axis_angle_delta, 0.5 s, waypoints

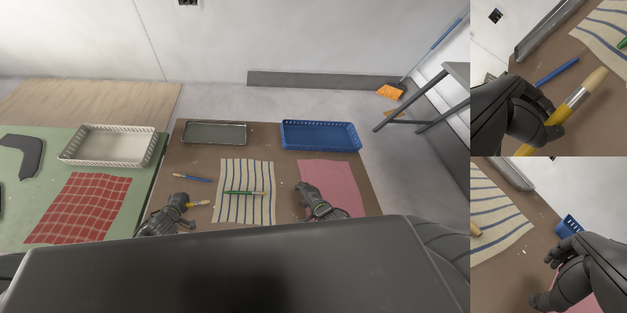R 267 -272 72, 18 0 -98, 98 -1 18, 45, tips 12 10 104, 18 68 106, 3 68 105, -10 69 102, -23 70 91. L 276 177 52, 2 0 -100, -100 4 -2, 13, tips 14 -25 104, 17 -51 105, 3 -50 105, -10 -47 102, -23 -46 92. Base. Head -5 60. Camera 116 -6 692, 50 -4 -87, -8 -100 0

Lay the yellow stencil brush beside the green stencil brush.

right position: 0.0 0.0 0.0; rotation: -0.05 1.00 -0.02 0.1; gripper: 4.4; thumb: 0.0 0.0 0.0; index: 0.0 0.0 0.0; ring: 0.0 -0.1 0.0
left position: 0.7 -18.4 0.2; rotation: 0.05 -0.27 -0.96 9.8; gripper: 0.0; thumb: -0.2 -1.8 -0.6; index: 0.0 1.0 -0.4; middle: 0.1 0.3 -0.1; ring: 0.1 0.3 -0.1; little: 0.0 0.0 0.0
base: 0.0 0.0 0.0
